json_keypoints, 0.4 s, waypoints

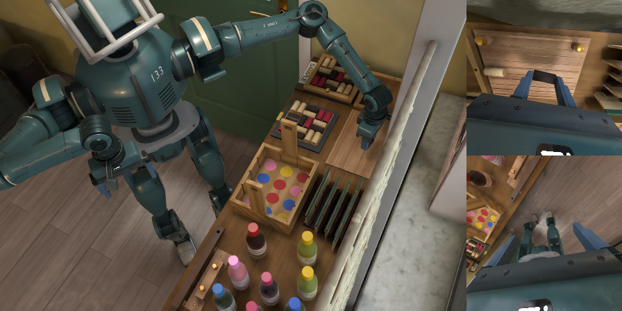R 333 -115 352, 0 0 -100, 0 -100 0, 110. L 370 596 74, -1 2 -100, 45 -89 -2, 44. Base. Camera 968 6 1221, -55 13 -82, 42 90 -13
{"right": {"points": [333.5, -114.8, 471.6, 333.5, -49.8, 351.6, 333.5, -179.8, 351.6]}, "left": {"points": [371.1, 593.8, 193.6, 384.0, 567.3, 72.9, 355.2, 624.5, 74.3]}, "base": [0.0, 0.0, 0.000]}

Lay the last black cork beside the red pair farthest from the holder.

{"right": {"points": [333.2, -114.9, 471.7, 333.3, -49.8, 351.7, 333.2, -179.8, 351.7]}, "left": {"points": [291.2, 543.6, 194.4, 293.1, 518.0, 73.7, 291.8, 576.2, 75.4]}, "base": [-0.1, 0.1, 0.000]}
